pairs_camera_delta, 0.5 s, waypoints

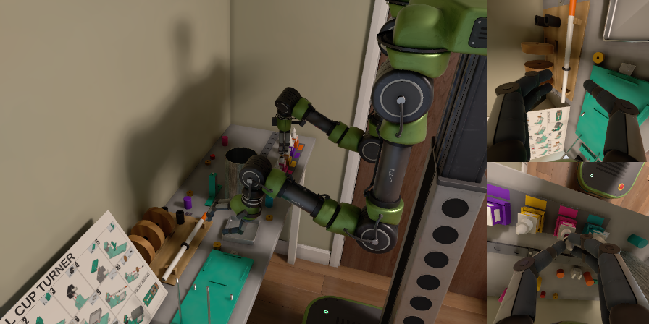R 156 -52 1665, -1 90 44, 5 44 -90, 4, tips 0 -11 145, 12 9 146, -12 10 146. L -73 185 1254, -69 48 55, 66 72 20, 47, tips 0 33 145, 12 -31 147, -12 -31 147. Base. Camera 1751, 2 -85 -53

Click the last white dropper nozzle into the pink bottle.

R: position x=+0 y=+10 z=+7 grip=-4 thumb thumb_x=+0 thumb_y=+3 thumb_z=-1 index index_x=+0 index_y=-3 index_z=-1 middle middle_x=+0 middle_y=-2 middle_z=-1 | L: position x=+0 y=+0 z=+0 grip=+1 thumb thumb_x=+0 thumb_y=+1 thumb_z=+1 index index_x=+0 index_y=-1 index_z=+0 middle middle_x=+0 middle_y=-1 middle_z=+0 | base forward=-1 left=+0 turn_left=+0.0
